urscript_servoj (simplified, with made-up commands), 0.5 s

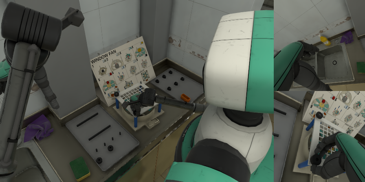R joints -5 25 -16 119 -10 -86 62, 405 -259 911, 1 1 -100, 78 -63 1, 28, tips 16 23 125, 24 66 125, 6 66 125, -10 42 56, -22 42 51. L joints 95 44 -46 110 73 -115 53, 424 173 1387, 0 0 -100, -100 0 0, 96, tips 15 12 123, 21 -106 124, 4 -106 125, -13 -107 122, -28 -104 102. Torso joints 393. Base. Camera 59 357 1719, 35 -64 -69, -87 -49 1
right: servoj([-0.0894, 0.4398, -0.2767, 2.0797, -0.1745, -1.5096, 1.0757])
right: rq_move(181)
right: set_thumb([0.016, 0.023, 0.125])
right: set_index([0.024, 0.066, 0.125])
right: set_middle([0.006, 0.066, 0.125])
right: set_ring([-0.010, 0.042, 0.056])
right: set_little([-0.022, 0.042, 0.051])
left: servoj([1.6556, 0.7757, -0.8021, 1.9198, 1.2828, -2.0078, 0.9245])
left: rq_move(0)
left: set_thumb([0.015, 0.012, 0.123])
left: set_index([0.021, -0.106, 0.124])
left: set_middle([0.004, -0.106, 0.125])
left: set_ring([-0.013, -0.107, 0.122])
left: set_little([-0.028, -0.104, 0.102])
set_torso([0.393])
set_base([0.000, 0.000, 0.0000])

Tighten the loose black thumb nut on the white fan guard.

right: servoj([-0.0994, 0.9910, -0.2924, 2.0178, 0.8202, -0.8384, 0.1046])
right: rq_move(174)
right: set_thumb([0.015, 0.023, 0.124])
right: set_index([0.024, 0.069, 0.125])
right: set_middle([0.006, 0.069, 0.125])
right: set_ring([-0.010, 0.041, 0.063])
right: set_little([-0.022, 0.040, 0.056])
left: servoj([1.6550, 0.7757, -0.8027, 1.9201, 1.2820, -2.0073, 0.9243])
set_base([0.000, 0.000, 0.0005])
